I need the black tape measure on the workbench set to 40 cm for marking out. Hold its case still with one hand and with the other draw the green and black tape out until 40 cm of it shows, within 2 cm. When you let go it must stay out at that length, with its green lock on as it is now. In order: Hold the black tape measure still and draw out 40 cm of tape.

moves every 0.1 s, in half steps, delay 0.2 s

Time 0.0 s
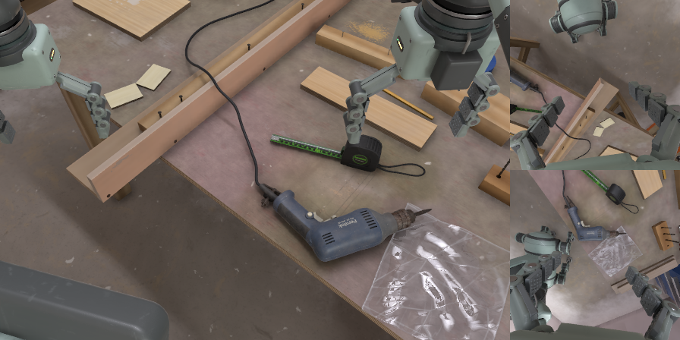C554 R544602336500600500600500506116e551572258 L431615349500600500400500494116e367571296

hold
R499504503 L504502502499498498500
R501508509500502500500e508508509 L509504503498494497494
R504518517500504500500e511510514 L521510510494488494500
R506530527500508500496 L532516517489482490486
R506542539500510500500 L545522521486476485500
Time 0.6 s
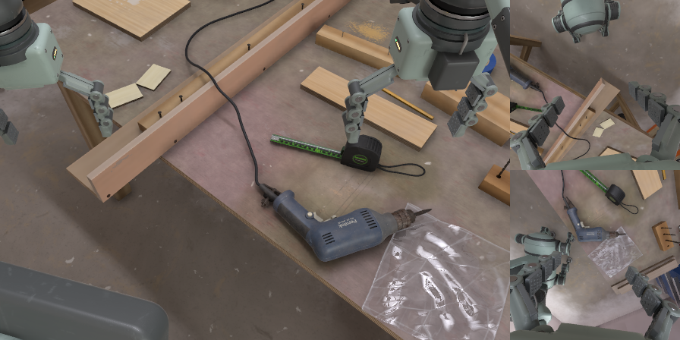C554 R544603338500600500600500505116e552572258 L433616350502600499400502490116e368571296

R509550547500512500493e515520538 L555528526484470482479
R509556551500512500500e520526542 L562530529481466481500
R510558556501512502500 L564530530481464481479
R509558554500514500495 L560530530481464479500
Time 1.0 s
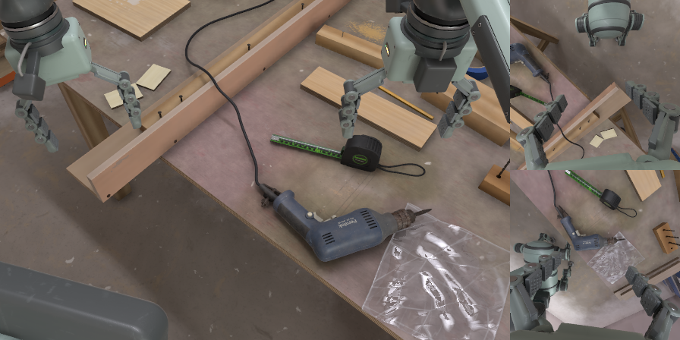C554 R546613347500600500600500497115e554575265 L444621355515598489405511469102e373575303

R507558552502514499496 L561530532481464479492e519530530
R509558554502514499500e503520541 L563530531481464479500e522528526
R511556555502514499497e509528547 L564528530483464480490
R509558554503512501500 L563528531483462480500
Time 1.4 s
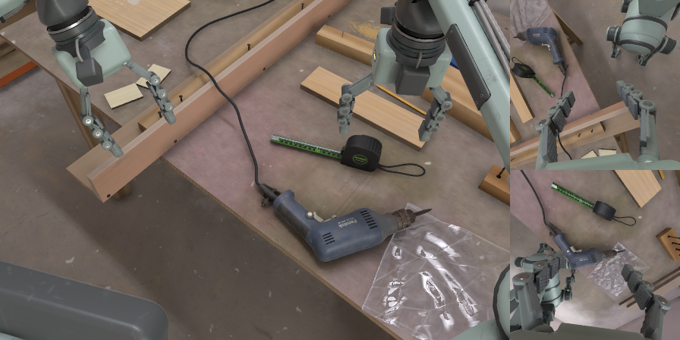C554 R547626359500600499599500487105e554578274 L458628362534592481420517442080e379582311

R509558554503512501500 L563530531481462479491
R509558554500514500500e495526548 L563530531481464479500
R509556554500514500497e499534550 L562528534481464479491
R509550547503512501500 L562528534481464479500
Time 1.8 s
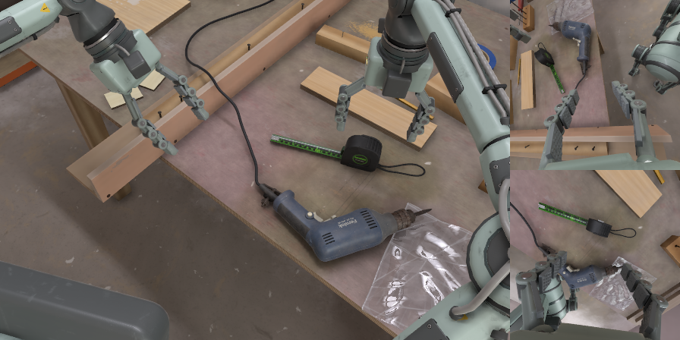C554 R549639371500600500597500476102e554583285 L472635369553582480443518420066e383589317

R508542538502510499500 L561530532481464479490
R504528528502506499500 L563528531483464480500
R502518518502504499500 L563528531483464480493
R501508509 L555524526484468482500e510522512
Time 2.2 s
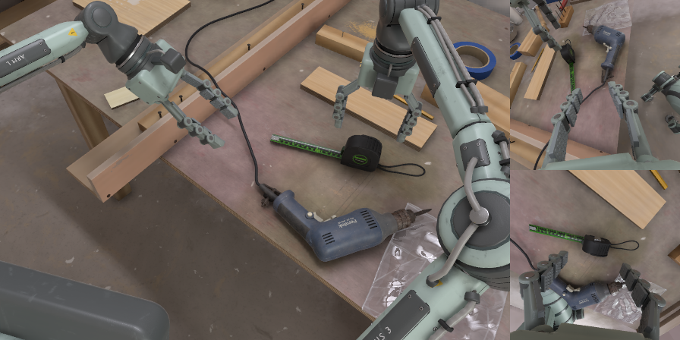C554 R551650381500600499595500468099e553589296 L486641377570570486470511405050e385597322

L544520524487474484500e510516508
R500500500 L532516517491480489500
L521510510495486492500
L509504506497492495500
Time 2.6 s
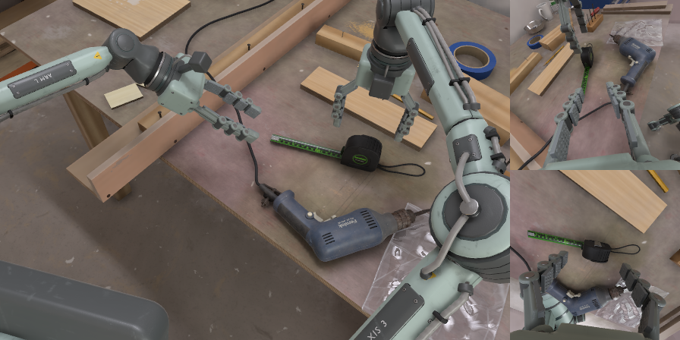C554 R551651383500600500594500467099e552590298 L497647383580560495493502400046e388603325

hold
L500500500
hold
hold
R500506500
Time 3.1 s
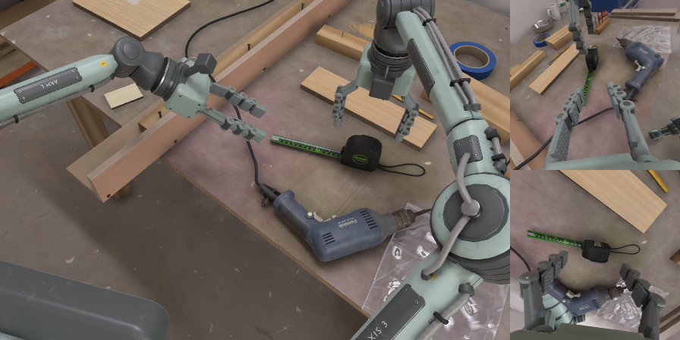C554 R551651383501600500594500467099e552590298 L499647384582557498498500400046e389604326

R500516500
R502536499
R502554499500502500495
R500560500
R498554501501500502493
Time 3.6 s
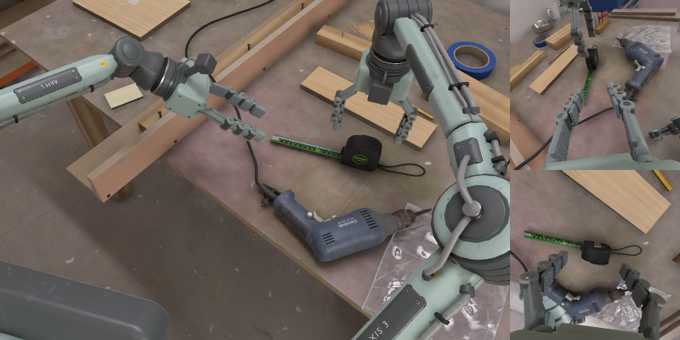C554 R551655383501600500594499467099e553591298 L499647384582557498498500400046e389604326

R500544500
R502532499
R500518500
R498506501
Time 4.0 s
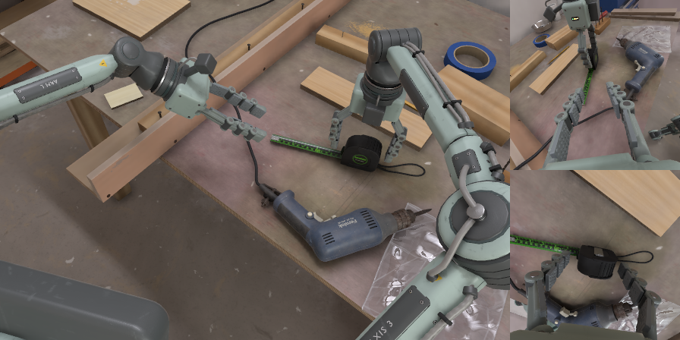C554 R551667383500600500594500466092e556595298 L499647384582557498498500400046e389604326

hold
R500500500500500500460
R500500500500500500460
R500500500500500500460
hold
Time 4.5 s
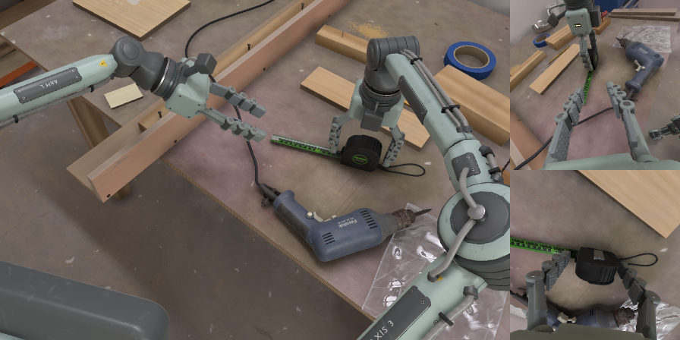C554 R551670383500600500594500466092e556596299 L499647384582557498498500400046e389604326

R500500500500500500460
R500500500500500500460
R502500499500500500490
R500500500500500500490
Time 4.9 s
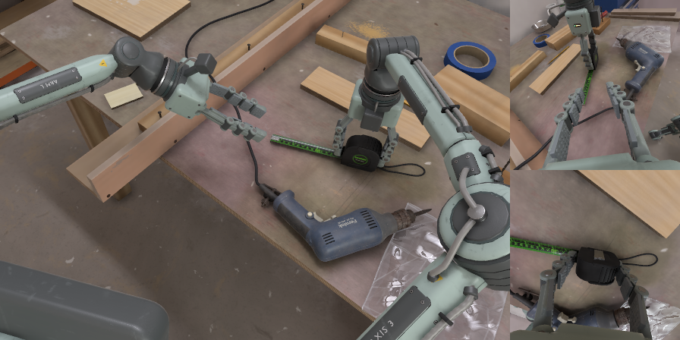C554 R551670383500600500594500466072e556596299 L499647384582557498498500400046e389604326

R500500500500500500490
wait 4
R500498500499498503500
R502496499502496506500
R502492499504494514500
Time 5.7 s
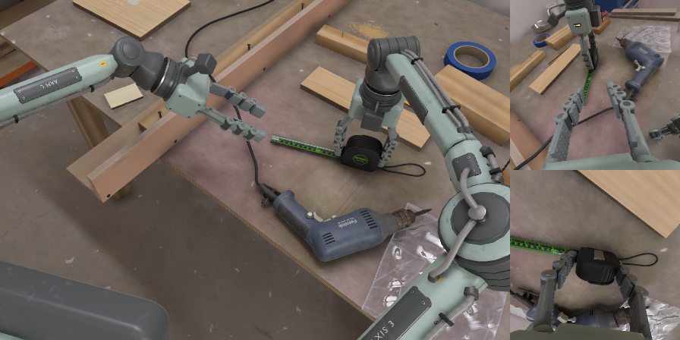C554 R551670383500600500594501466072e556596299 L499647384582557498498500400046e389604326

R503486501506492520500
R504484500508488523500
R506486498509486525500
R506486498505482523500
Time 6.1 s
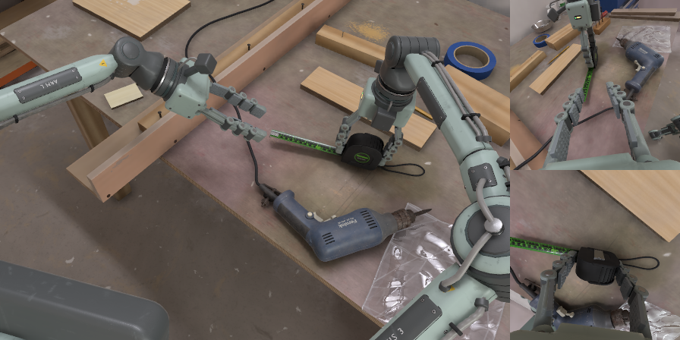C554 R552668383487599503595513472072e559598297 L499647384582557498498500400046e389604326

R503488501502476518500
R502490499501476513500 L500500500
R502492499502480511500
R502494499503486508500
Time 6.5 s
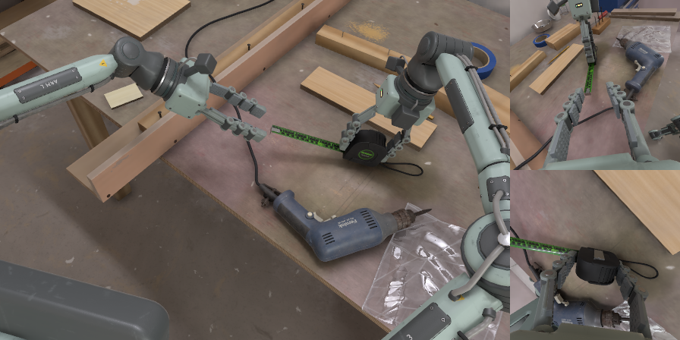C554 R553665383471596503595529488072e563604295 L499647384582557498498500400046e389604326

R501498502500490504500
hold
R500498500 L500500500
hold
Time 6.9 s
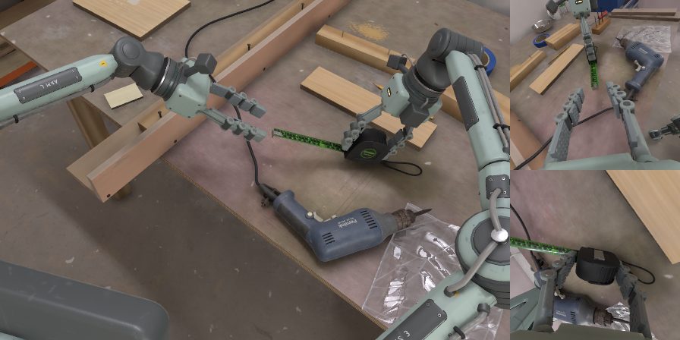C554 R553664383466594501594534498072e563606297 L499647384582557498498500400046e389604326

hold
R500500500 L512508500
L525516498500500500494
L537526498
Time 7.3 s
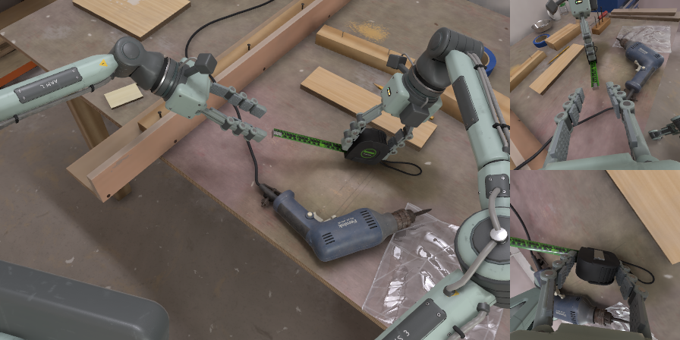C554 R553664383466594501594534498072e563606298 L500648384582557498498500400046e389604326

L542530499500498500490
L539528498
L528518499
L514510500502500499500
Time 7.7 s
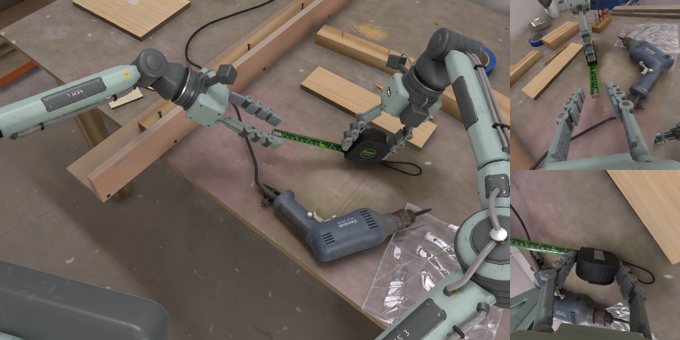C554 R553665383466594501594534498072e563606298 L508653384582558498498499400040e395608327

hold
hold
L499498498500500500464
hold
hold
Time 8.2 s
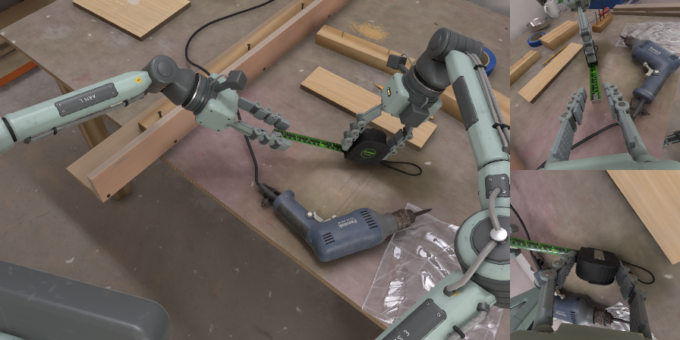C554 R553664383466594501594534498072e563606298 L511655384582557498498500400036e398610328

L500500500
hold
hold
hold
hold
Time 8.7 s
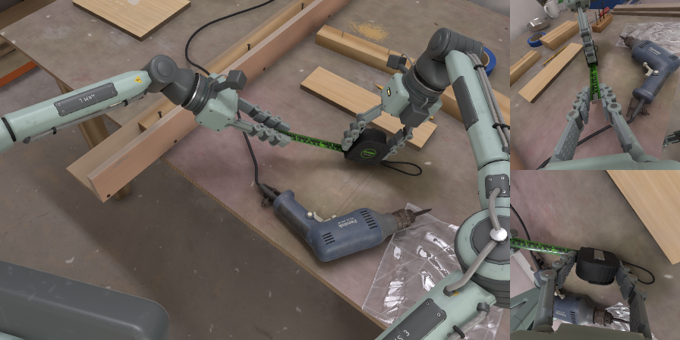C554 R553665383466594501594534498072e563606298 L511655384582557498498500400018e398610328

hold
hold
R497502499500500488500
R496504500500500478500
R498502501499500491500
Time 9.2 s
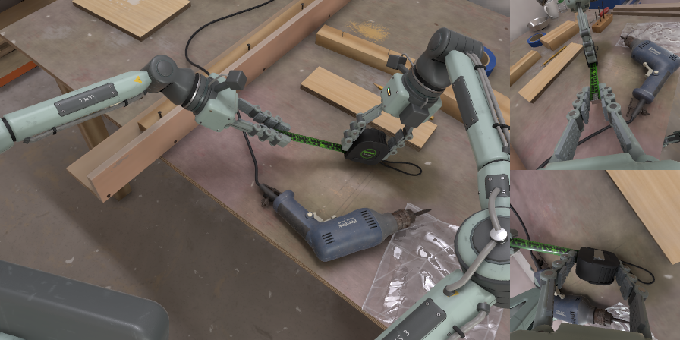C554 R553665383467594501594533498072e563606298 L511655384582557498498500400018e398610328

R503500498498500508500
R506498498500500519500
R504494500502500522500
R504492500501500523500 L493498500
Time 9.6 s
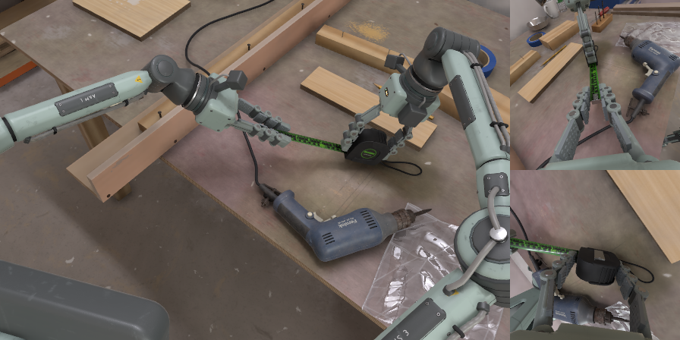C554 R553665382466594500594534498072e563605298 L511655384582557498498500400018e398610328

R507494500500500519500 L488496500
R504494500501500513500
hold
hold
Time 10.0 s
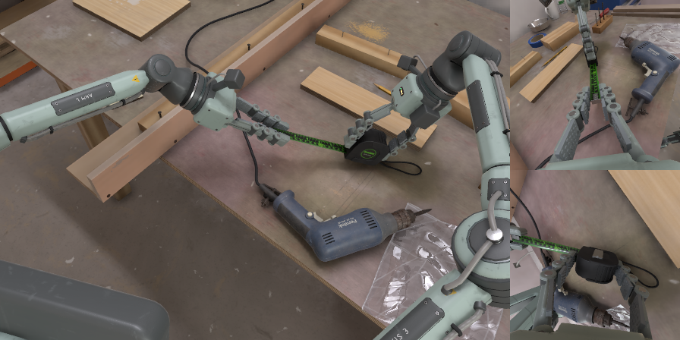C554 R554664382453588501588547498072e564609299 L510654384582557499498500400018e397609328

hold
L484500501
L468494502
L444484502
L423478502e439472490
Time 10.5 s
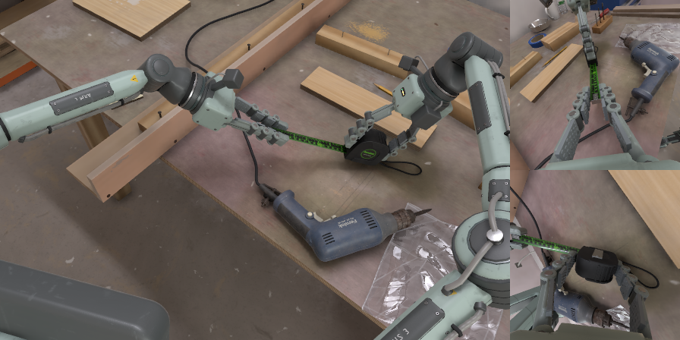C554 R554664382453588501588547498072e564610299 L509654384582557499498500400018e396609328

L405472504
L398468504
L395466503
L395466503e425478477
